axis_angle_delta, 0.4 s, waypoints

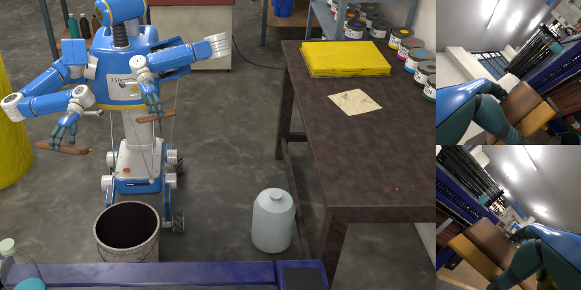R 594 -173 891, 53 -21 -82, 76 -30 57, 89, tips 15 -7 124, 21 97 125, 4 98 125. L 560 174 997, 54 22 -81, -76 -30 -58, 89, tips 15 8 124, 21 -96 125, 4 -96 125. Base. Camera 1920 333 1925, -78 4 -62, 6 100 0

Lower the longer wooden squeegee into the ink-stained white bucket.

right position: -0.1 0.0 -9.9; rotation: -0.42 -0.90 0.10 0.1; gripper: 7.4; thumb: 0.3 6.4 -0.7; index: -0.1 -4.0 -0.3; middle: 0.0 -2.5 -0.2
left position: -0.1 0.0 -10.0; gripper: 7.5; thumb: 0.4 -6.6 -0.7; index: -0.1 4.4 -0.6; middle: 0.0 2.3 -0.2
base: 0.0 0.0 0.0
